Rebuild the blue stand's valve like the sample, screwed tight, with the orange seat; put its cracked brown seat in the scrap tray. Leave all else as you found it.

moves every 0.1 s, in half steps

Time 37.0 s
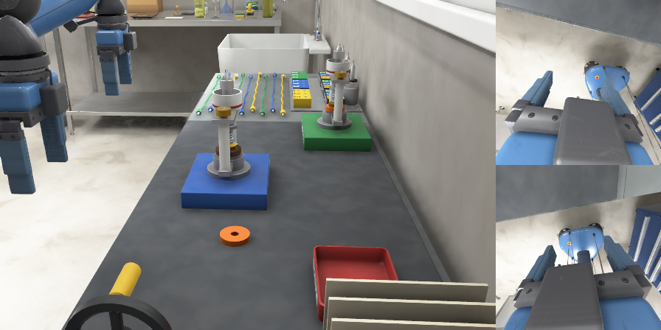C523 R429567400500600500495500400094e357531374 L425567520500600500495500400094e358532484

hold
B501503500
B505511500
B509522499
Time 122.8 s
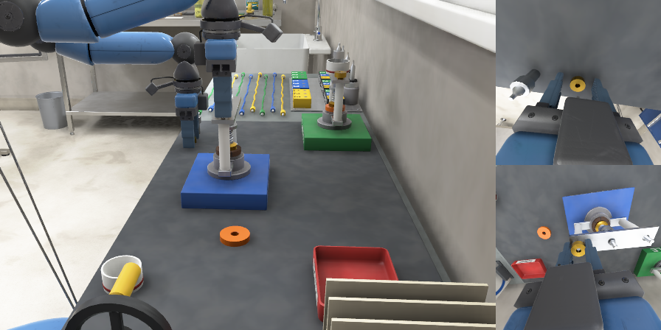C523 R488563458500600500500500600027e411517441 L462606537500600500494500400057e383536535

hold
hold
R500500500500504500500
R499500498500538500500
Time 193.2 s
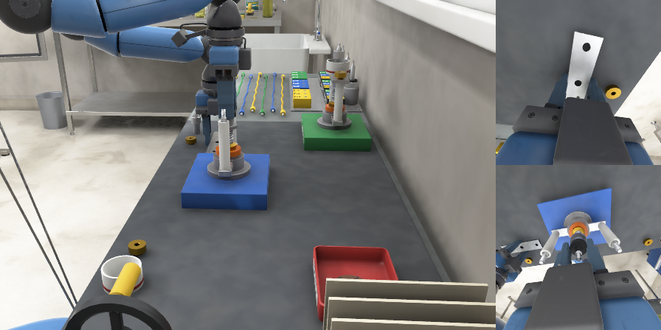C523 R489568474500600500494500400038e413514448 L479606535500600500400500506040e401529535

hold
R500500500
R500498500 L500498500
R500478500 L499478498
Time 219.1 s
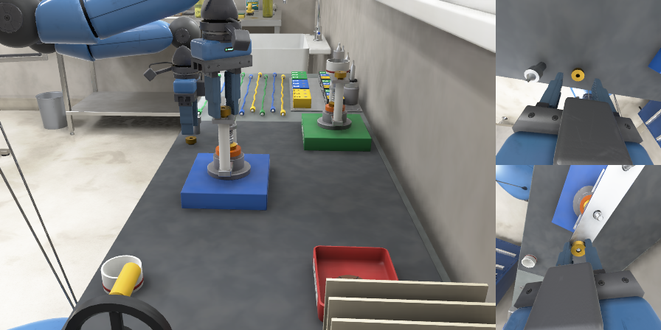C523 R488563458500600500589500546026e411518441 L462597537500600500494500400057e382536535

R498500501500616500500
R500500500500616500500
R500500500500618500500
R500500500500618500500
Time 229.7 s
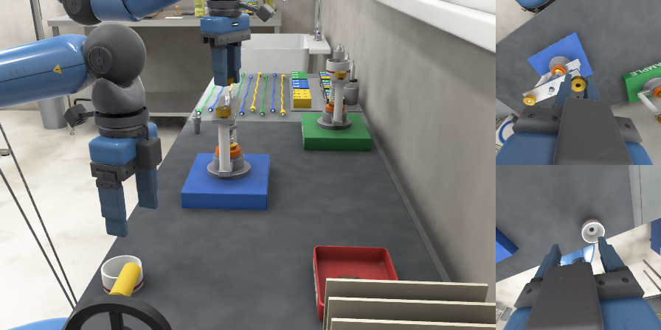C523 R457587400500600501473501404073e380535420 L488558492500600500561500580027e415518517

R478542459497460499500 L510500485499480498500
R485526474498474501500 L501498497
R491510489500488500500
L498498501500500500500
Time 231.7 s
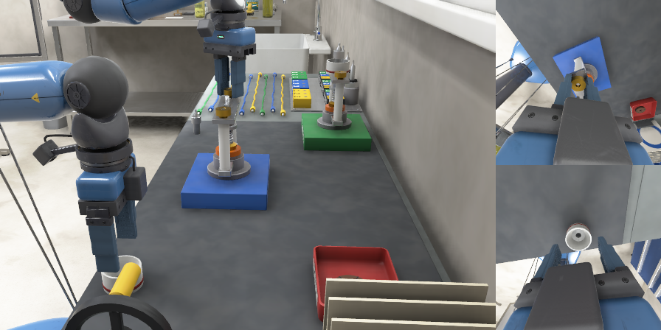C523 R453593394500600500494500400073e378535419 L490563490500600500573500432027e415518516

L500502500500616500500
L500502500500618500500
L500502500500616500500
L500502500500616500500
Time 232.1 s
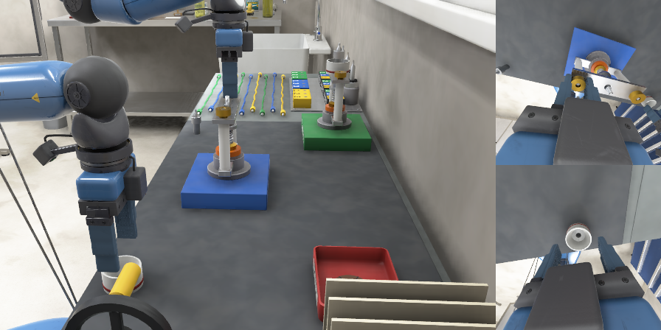C523 R453593394500600500494500400073e378535419 L490563490500600500492500400027e415518516

L500502500500616500500
L500502500500616500500
L500502500500618500500
L500502500500618500500
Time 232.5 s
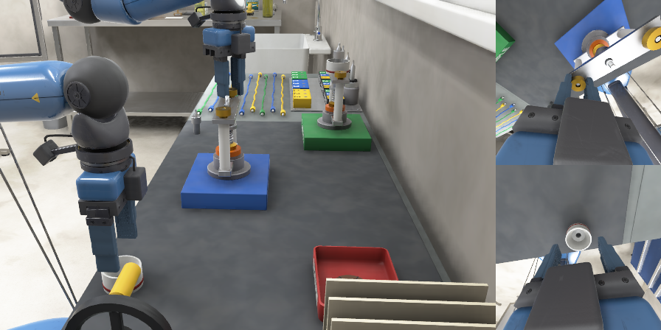C523 R453593394500600500494500400073e378535419 L490563490500600500417500444027e415518516

L500502500500616500500
L500502500500616500500
L500502500500616500500
L500502500500616500500
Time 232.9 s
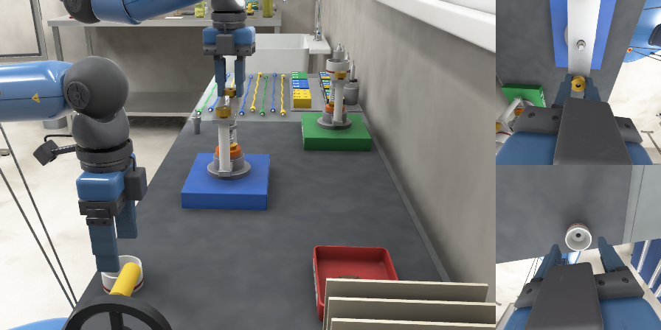C523 R453593394500600500494500400073e378535419 L490563490500600500404500529027e415518516

L500502500500618500500
L500502500500618500500
L500502500500616500500
L500502500500616500500
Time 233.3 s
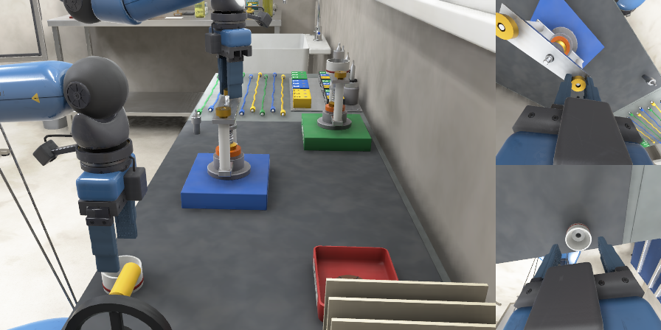C523 R453593394500600500494500400073e378535419 L490563490500600500463500593027e415518516

L500502500500602500500
L500502500500558500500
hold
hold
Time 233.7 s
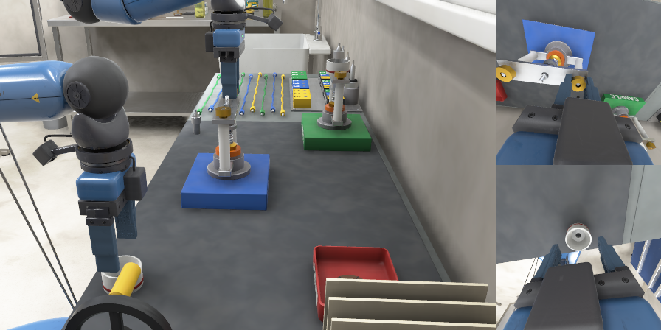C523 R453593394500600500494500400073e378535419 L490563490500600500510500599027e415518516

L500502500500500500510
L500502500500500500509
hold
hold
L500502500500498500500
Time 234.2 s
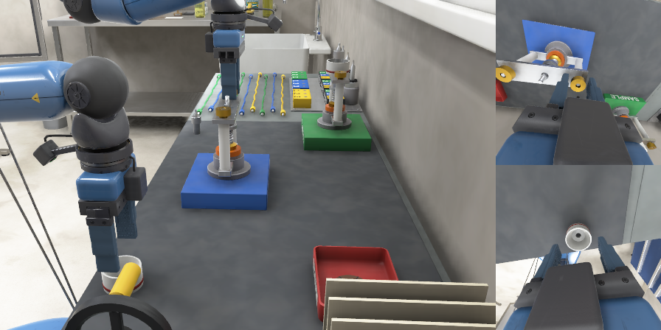C523 R453593394500600500494500400073e378535419 L490564490500600500511500599037e415518516

L500500500500464500500
L497496499500416500500
L497496499500390500500
L498498501500386500500
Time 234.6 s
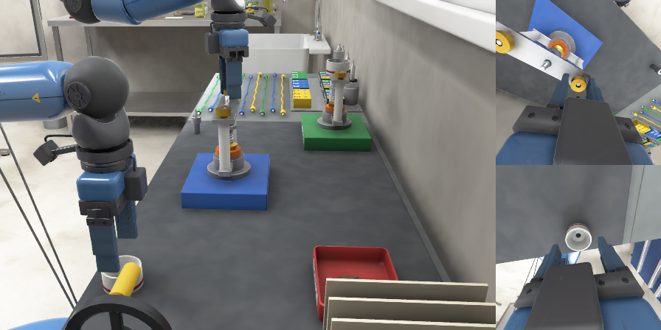C523 R453593394500600500494500400073e378535419 L490563490500600500458500591036e415518516

L500500500500384500500
L500500500500384500500
L500498500500384500500
L500498500500384500500
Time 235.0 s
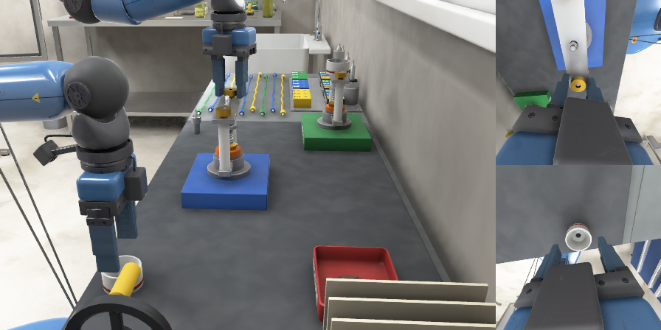C523 R454593394500600500494500400073e378535419 L490563490500600500403500524036e415518516

L500500500500384500500
L500500500500384500500
L500498500500384500500
L500498500500384500500
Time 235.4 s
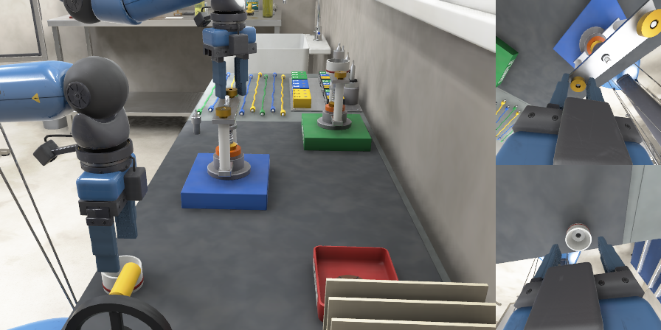C523 R453593394500600500494500400073e378535419 L490563490500600500420500440036e415518516

L498500501500384500500
L498500501500384500500
L500500500500384500500
L500500500500384500500
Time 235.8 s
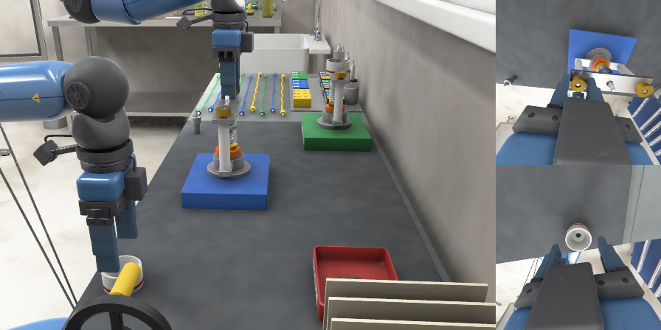C523 R453593394500600500494500400073e378535419 L490563490500600500497500400036e415518516

L500500500500384500500
L500500500499384498500
L500498500499384498500
L498498501498384501500
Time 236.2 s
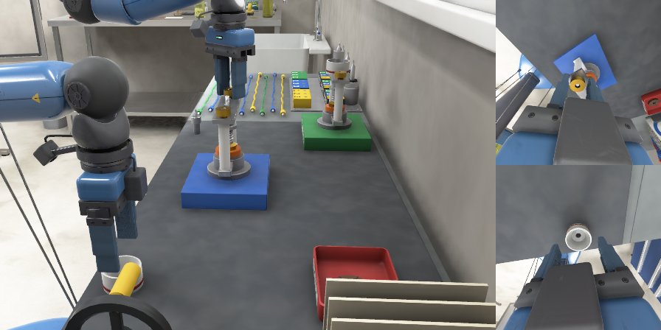C523 R453593394500600500494500400073e378535419 L490563490500600500577500436036e415518516

L498498501498384501500
L500500500500384500500
L500500500500384500500
L500500500500384500500
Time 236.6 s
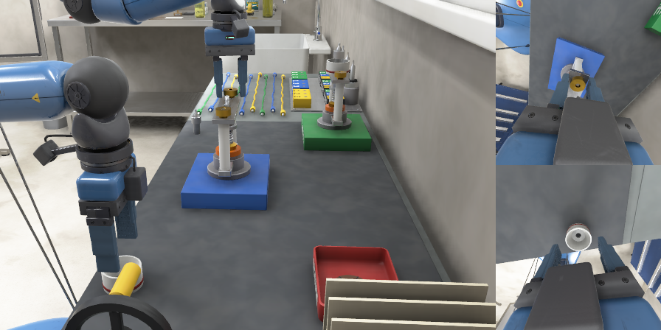C523 R453593394500600500494500400073e378535419 L490563490500600500598500520036e415518516

L500500500500384500500
L499500498500386500500
L497498499500420500500
L498498501500466500500
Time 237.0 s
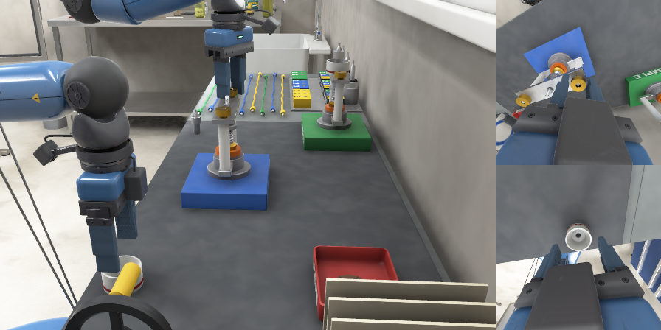C523 R453593394500600500494500400073e378535419 L490563490500600500556500583036e415518516

hold
L500500500
L500500500500502500486
hold
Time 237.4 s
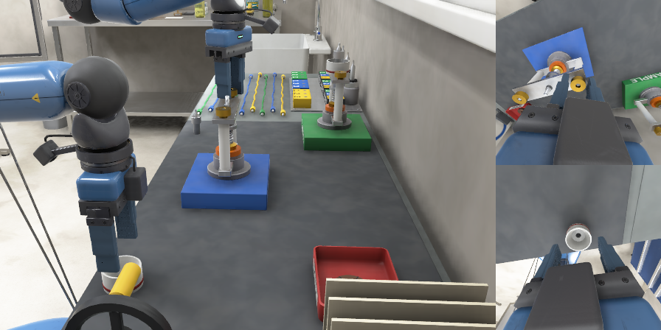C523 R453593394500600500494500400073e378535419 L490563490500600500553500585036e415518516

hold
hold
hold
hold
hold
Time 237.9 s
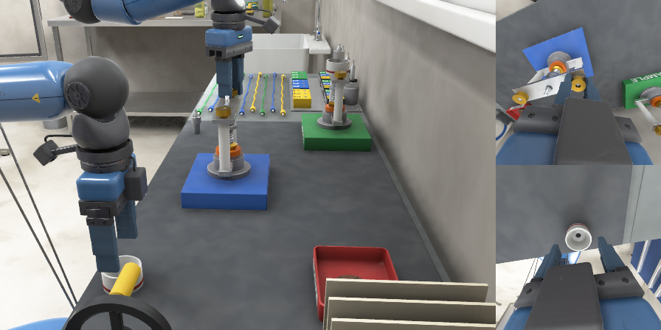C523 R453593394500600500494500400073e378535419 L490563490500600500553500585027e415518516

L500500500500536500490
L500500500500584500500
L500500500500608500500
L500500500500614500500
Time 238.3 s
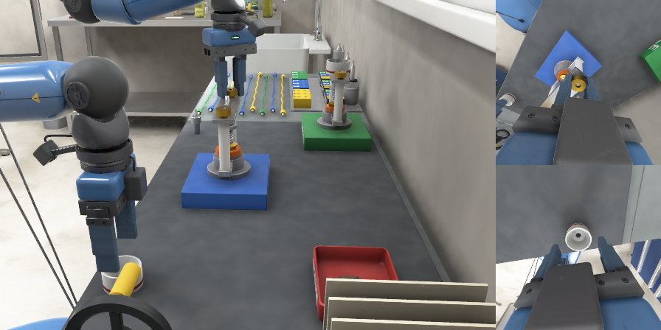C523 R453593394500600500494500400073e378535419 L490563490500600500593500536027e415518516

L500500500500616500500
L500500500500618500500
L500500500500618500500
L500500500500616500500
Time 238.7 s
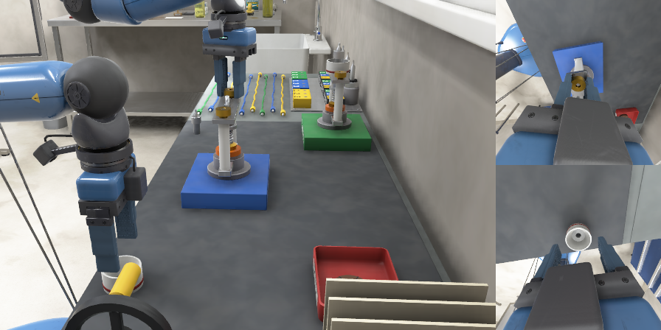C523 R453593394500600500494500400073e378535419 L490563490500600500586500449027e415518516

L500500500500616500500
L500500500500616500500
L500500500500616500500
L500500500500616500500
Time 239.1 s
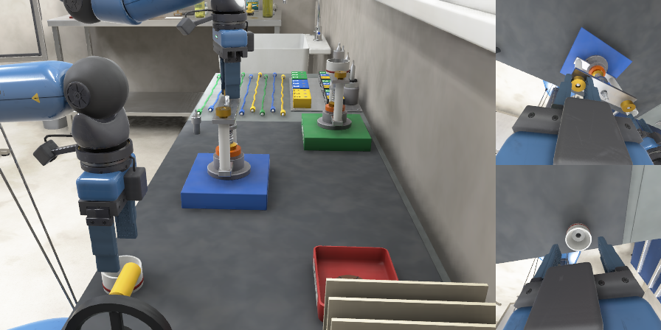C523 R453593394500600500494500400073e378535419 L490563490500600500514500401027e415518516

L500500500500616500500
L500500500500616500500
L500500500500616500500
L500500500500616500500
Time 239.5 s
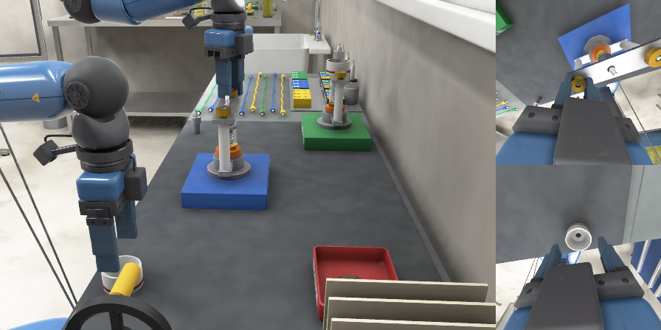C523 R453593394500600500494500400073e378535419 L490563490500600500432500427027e415518516

L500500500500618500500
L500500500500618500500
L500500500500616500500
L500500500500616500500
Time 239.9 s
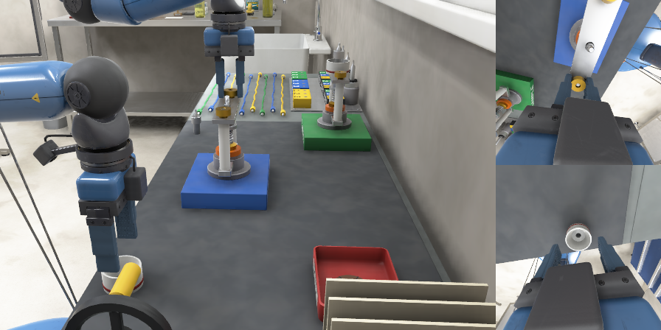C523 R453593394500600500494500400073e378535419 L490563490500600500400500508027e415518516

L500500500500616500500
L500500500500616500500
L500500500500616500500
L500500500500616500500
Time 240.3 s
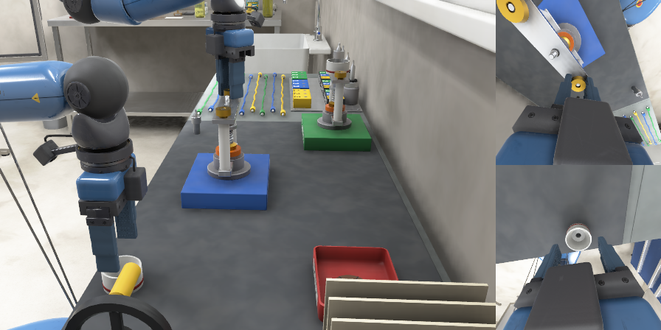C523 R453593394500600500494500400073e378535419 L490564490500600500444500583027e415518516

L500500500500618500500
L500500500500616500500
L500500500500580500500
L500500500500532500500
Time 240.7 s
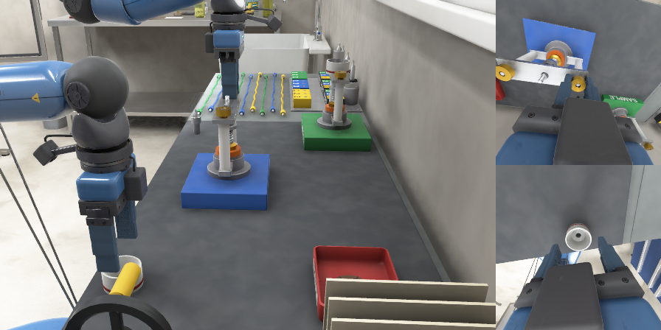C523 R453593394500600500494500400073e378535419 L490564490500600500510500599027e415518516

hold
hold
L500500500500500500510
L500500500500500500509
hold
